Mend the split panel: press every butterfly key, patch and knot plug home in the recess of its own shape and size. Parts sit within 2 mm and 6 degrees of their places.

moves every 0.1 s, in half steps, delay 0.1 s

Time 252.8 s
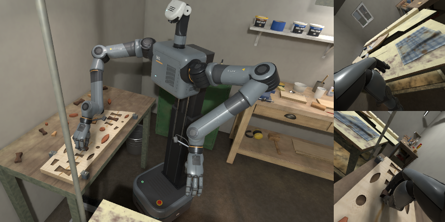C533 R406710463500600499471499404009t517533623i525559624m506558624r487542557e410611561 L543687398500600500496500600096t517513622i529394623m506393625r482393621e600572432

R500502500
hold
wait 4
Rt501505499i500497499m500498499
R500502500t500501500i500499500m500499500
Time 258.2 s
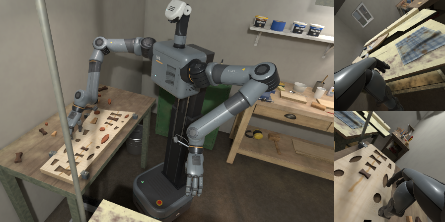C533 R386703482494600503459500409038t517506624i526576625m506544575r487540566e409602574 L543687398500600500496500600096t517513622i529394623m506393625r482393621e600572432

R443502536501512507500t500510500i500495500e501494512
R443500536503510508500t500509500e501498512
R444502538504512506500t500509500
R443500536501512507500t500501500i500496499
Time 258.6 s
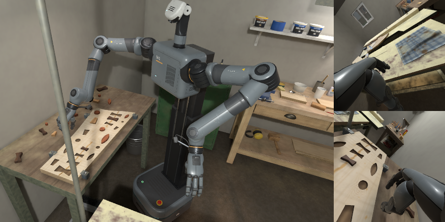C533 R373704490490599506451500413022t517518624i525569625m506544575r487540566e410601576 L543687398500600500496500600096t517513622i529394623m506393625r482393621e600572432

R444502537501512507500t500504499i499492498m500500498r500500498
R444502538503512508500t500503500i500500501m500499500r500500501
R443502536503512508500t500504499i500499500m500499500r500501500
R443502536501512507500t500501500i500504501m500500501r500500501
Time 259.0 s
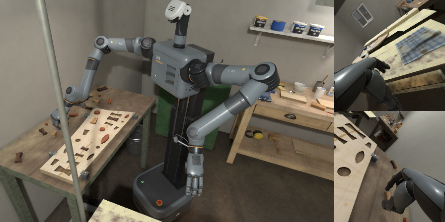C533 R360704498485599508444498417014t517523623i525563624m506544574r487540565e410602579 L543687398500600500496500600096t517513622i529394623m506393625r482393621e600572432

R444502537501512507500t500501500i500502500
R442502536501512507500
R442502536501512507500
R444502537501510507500
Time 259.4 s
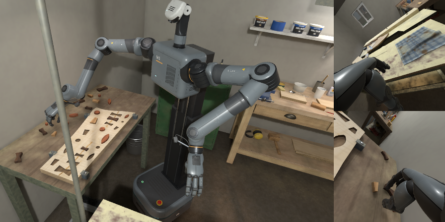C533 R347705506481598511436496423014t517525623i525567625m506544575r487540567e411605580 L543687398500600500496500600096t517513622i529394623m506393625r482393621e600572432

R445502535501510507500e502510496
R445502535500510509500e501512494
R446502533500508509500e502518495
R453508532502508505500
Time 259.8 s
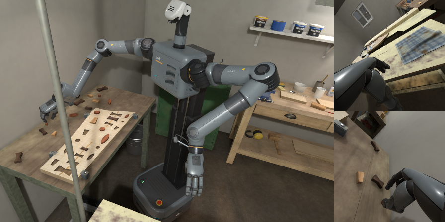C533 R334705514477596513431493428013t517525623i525567625m506544575r487540567e411607579 L543687398500600500496500600096t517513622i529394623m506393625r482393621e600572433

R470516519500508504500
R487524510
R497524503501502503500
R498518499
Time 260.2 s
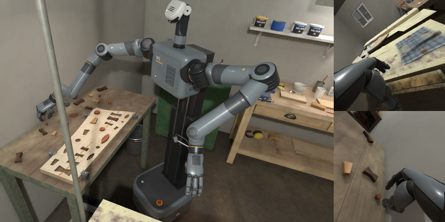C533 R327709519475596515427491432013t517525623i525567625m506544575r487540567e412613577 L543687398500600500496500600096t517513622i529394623m506393625r482393621e600572432

R500510500
hold
R500500500
hold
hold
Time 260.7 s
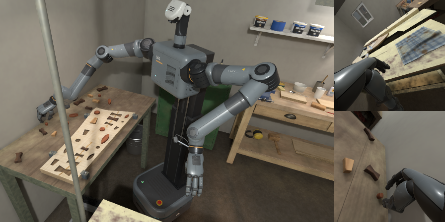C533 R327711519474595515427491432013t517525623i525567625m506544575r487540567e412616576 L543687398500600500496500600096t517513622i529394623m506393625r482393621e600572432

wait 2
R500510500
R500518500499502502500t500502500i500497500
R503524499t500504500i500495500
R500522500
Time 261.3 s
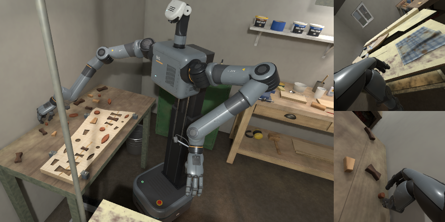C533 R327713519474595515427491433013t517526623i525567625m506544575r487540567e413618575 L543687398500600500496500600096t517513622i529394623m506393625r482393621e600572432

R500516500t500504500i500495500
R500506500t500503500i500495500
Rt500503500i500495500
Rt500503500i500495500
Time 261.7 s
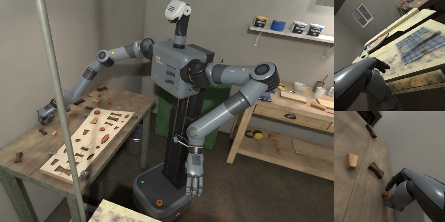C533 R327717519473595515427490433006t517530623i525561625m506544575r487540567e414622574 L543687398500600500496500600096t517513622i529394623m506393625r482393621e600572432

Rt500502500i500497499
Rt501506498i500493497m500500498r500500498
Rt501510497i499490496m500500497r500500497
hold
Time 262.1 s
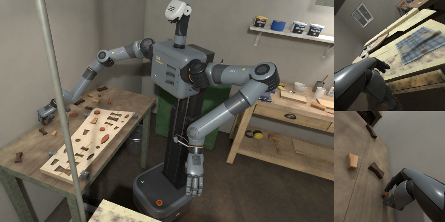C533 R327717519473595515427490433004t517531624i525558625m506544574r487540566e414622574 L543687398500600500496500600096t517513622i529394623m506393625r482393621e600572432

Rt501510497m500500497r500500497
Ri499490496m500500497r500500497
R500494500t502510498m500500497
R500470500500502500500t503509498m500500497r500500497
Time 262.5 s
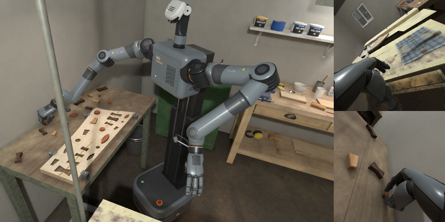C533 R327717519473595515427490433002t516532623i524558625m506544571r487540562e414622574 L543687398500600500496500600096t517513622i529394623m506393625r482393621e600572432

R505446502500506500500
R534440507500514500500m500500497r500501497
R568452510501522498500e496434549
R589472511500524500500t503510497m500500497r500501498e502452545
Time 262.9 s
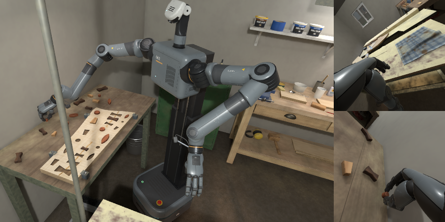C533 R330708519474595517423490437003t516532623i524557625m506544567r487540559e412612580 L542687398500600500496500600096t517513622i529394623m506393625r482393621e600572432

R599490513500524500500
R604500513501524498500
R601502514501524498500m500501498r500501499
R601502514500526500500
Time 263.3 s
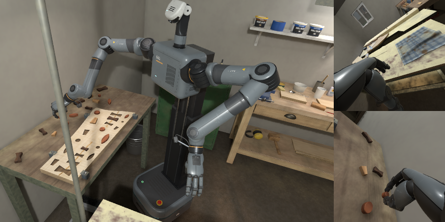C533 R351703522478595521413490452003t516532623i524558625m506544565r487541557e413605589 L543687398500600500496500600096t517513622i529394623m506393625r482393621e600572432

R602500512500526500500e504500511
R604502513501526498500e502502505
R602502512501526498500e502510501
R604502513501528498500e501514498
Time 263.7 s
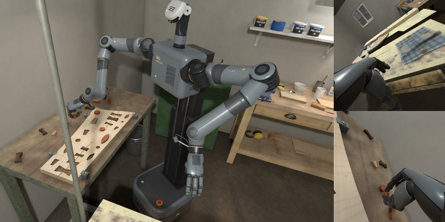C533 R374703526482595524405490470003t516532623i524558625m506545563r486542557e415605593 L543687398500600500496500600096t517513622i529394623m506393625r482393621e600572432

R604502513501528498500e500520491
R604504513503528499500
R601502514502528501500
R602502512500526500500
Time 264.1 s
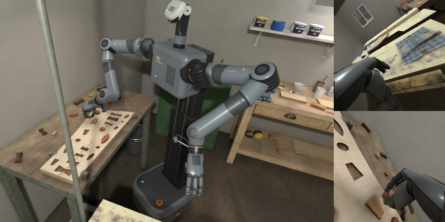C533 R397704529488595528401491490003t516532623i524558625m506545563r486542557e415609592 L543687398500600500496500600096t517513622i529394623m506393625r482393621e600572432

R602502512501526498500e503540479
R604502513503524499500e504546476
R601502514503524499500e508550477
R601502514501524498500e514556478
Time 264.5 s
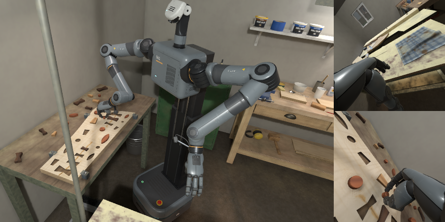C533 R419704532494595529401491509003t516532623i524558625m506545563r486542557e416618589 L543687398500600500496500600096t517513622i529394623m506393625r482393621e600572432

R600502512500522500500e505542460
R589502511500518500500e487510431
R570504509501514498500e480488421
R539516506503510499500e491496446
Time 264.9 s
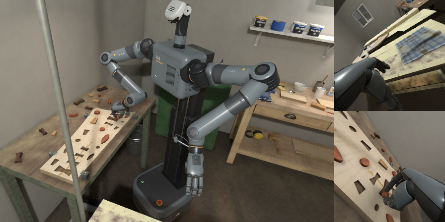C533 R441704535499596530403491525003t516532623i524558625m506545563r486542557e416625580 L543687398500600500496500600096t517513622i529394623m506393625r482393621e600572432

R513526501503506499500e500508476
R502518501501504498500
R499506502
hold
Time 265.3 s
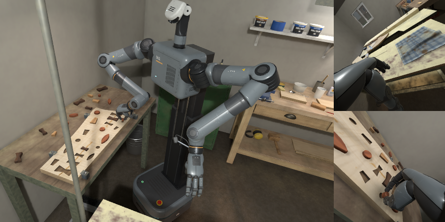C533 R446708536501595531405491530003t516532623i524558625m506545563r486542557e415626572 L543688398500600500496500600096t517513622i529394623m506393625r482393621e600572432

Rt504510498r500501500
hold
hold
hold
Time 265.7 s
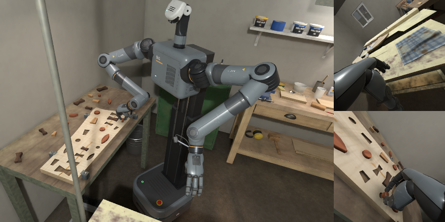C533 R446708536501595531405492530003t517531623i524558625m506545563r486543557e415626572 L543687398500600500496500600096t517513622i529394623m506393625r482393621e600572432

hold
R498502499501498503500
R496504498
R498504499501500503500
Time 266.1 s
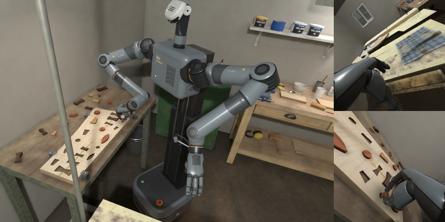C533 R446708536500595531405491529004t517531624i524558625m506545563r486543557e415626572 L543687398500600500496500600096t517513622i529394623m506393625r482393621e600572432

R499506502
R499508502
R500508500
R500506500
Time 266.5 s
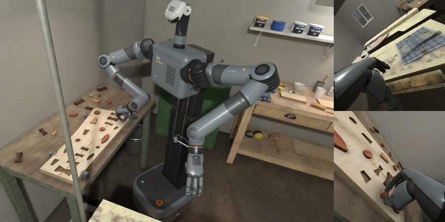C533 R446709536499595531405490529004t517531624i524558625m506545563r486543557e416627571 L543687398500600500496500600096t517513622i529394623m506393625r482393621e600572432

R500506500
hold
hold
hold
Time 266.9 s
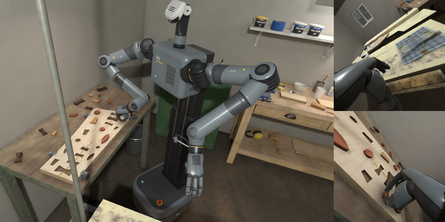C533 R446710536499595531405489529003t517532623i524558625m506545563r486543557e416627571 L543687398500600500496500600096t517513622i529394623m506393625r482393621e600572432

hold
hold
hold
hold
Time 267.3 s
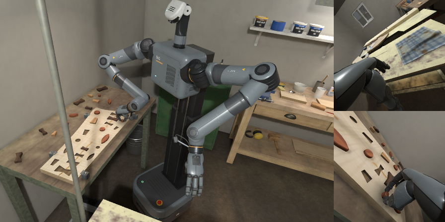C533 R446710536499595531405489529003t517532623i524558625m506545563r486543557e416627571 L543687398500600500496500600096t517513622i529394623m506393625r482393621e600572432

R500496500
R500490500
Rt502511497i499491497
hold
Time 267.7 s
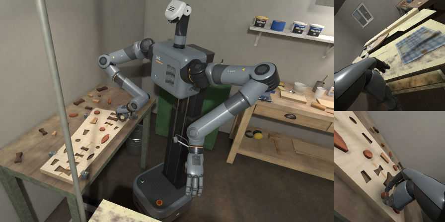C533 R446709536499595531405490529003t517532624i524558625m506545563r486543557e416627572 L543687398500600500496500600096t517513622i529394623m506393625r482393621e600572432

hold
hold
hold
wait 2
R501500503502500496500
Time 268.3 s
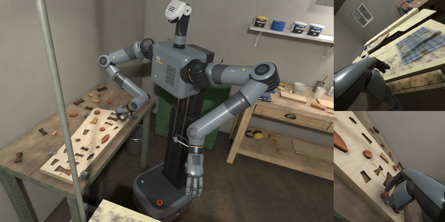C533 R446709536499595531405490529003t517532623i525558625m506545563r486543557e416627572 L543687398500600500496500600096t517513622i529394623m506393625r482393621e600572432

R500500504502500495500
R499502502
R500506500
R500508500
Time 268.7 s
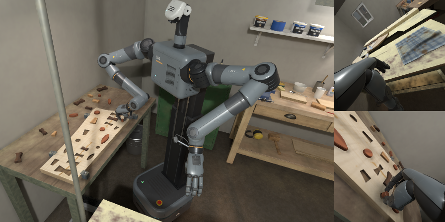C533 R446709536502595532405492529003t517532623i525558625m506545563r486543557e415626572 L543687398500600500496500600096t517513622i529394623m506393625r482393621e600572432

R500508500
hold
hold
hold
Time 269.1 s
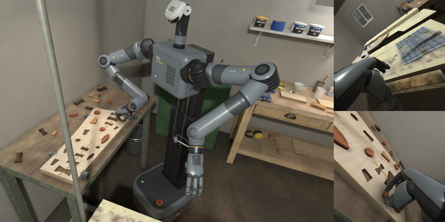C533 R446711536502595532405492529003t517532623i525558625m506545563r486543557e416627572 L543687398500600500496500600096t517513622i529394623m506393625r482393621e600572432

hold
hold
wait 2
R500502500t501505499i500495499
R500504500t499500500i500499500
